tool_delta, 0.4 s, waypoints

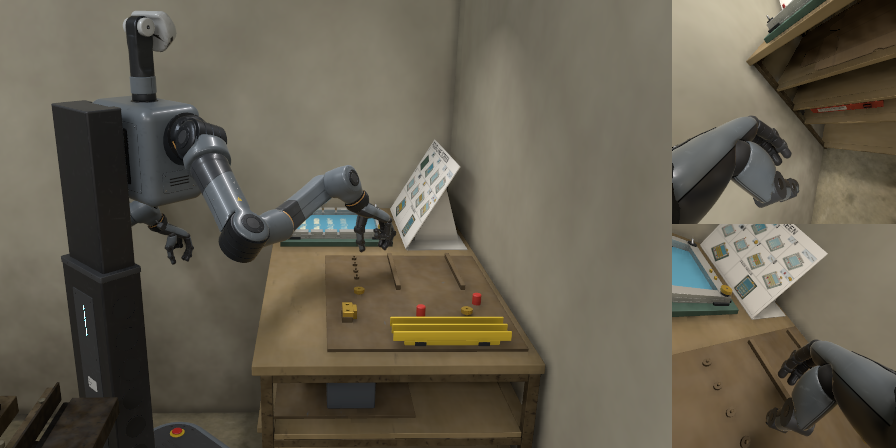R 107 620 1712, 0 100 0, 89 0 45, 46, tips 17 16 124, 26 78 125, 6 78 125, -13 40 67. L -512 810 2083, 1 100 0, -69 1 -72, 30, tips 17 -24 124, 26 -70 125, 6 -70 125, -13 -41 66. Base. Camera 1597, 0 31 95, 100 -1 0

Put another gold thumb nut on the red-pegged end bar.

R360538502500500499500t500500500i500500500m500500500r500500500 L500500500500500500501t500500500i500500500m500500500r500500499
